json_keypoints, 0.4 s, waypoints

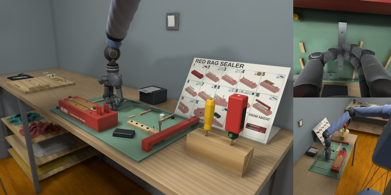R 714 29 32, 0 0 -100, -20 98 0, 0, tips 0 -12 176, 15 11 178, -15 11 178. Camera 260 -917 406, 54 79 -30, 82 -57 0
{"arm": {"points": [714.4, 28.8, 151.8, 716.1, 19.3, 31.8, 712.1, 39.1, 31.9], "thumb": [0.0, -12.0, 176.3], "index": [15.2, 10.6, 178.2], "middle": [-15.2, 10.8, 177.9]}}

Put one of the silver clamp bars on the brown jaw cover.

{"arm": {"points": [713.9, 27.5, 158.5, 715.7, 18.0, 38.5, 711.7, 37.6, 38.6], "thumb": [0.0, -8.2, 174.8], "index": [15.2, 6.2, 176.5], "middle": [-15.2, 7.4, 176.4]}}
